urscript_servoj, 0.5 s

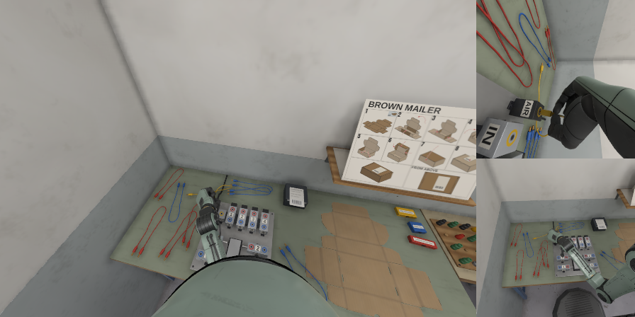R joints -29 -8 112 -17 -46 -41, 566 184 108, 67 -36 -65, 52 85 5, 0, tips 22 45 129, 25 64 132, 8 52 89, -13 48 80. Torso joints 771. Base. Head 7 46. Camera 110 9 893, 69 8 -72, 11 -99 0
servoj([-0.5034, -0.1411, 1.9629, -0.2982, -0.7958, -0.7175])
rq_move(255)
set_thumb([0.022, 0.045, 0.129])
set_index([0.025, 0.064, 0.132])
set_middle([0.008, 0.052, 0.089])
set_ring([-0.013, 0.048, 0.080])
set_torso([0.771])
set_base([0.000, 0.000, 0.0000])
set_head([0.1152, 0.8013])

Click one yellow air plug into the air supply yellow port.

servoj([-0.4993, -0.1412, 1.9196, -0.3055, -0.7554, -0.7058])
set_thumb([0.023, 0.049, 0.126])
set_index([0.026, 0.059, 0.129])
set_middle([0.008, 0.052, 0.086])
set_ring([-0.013, 0.048, 0.077])
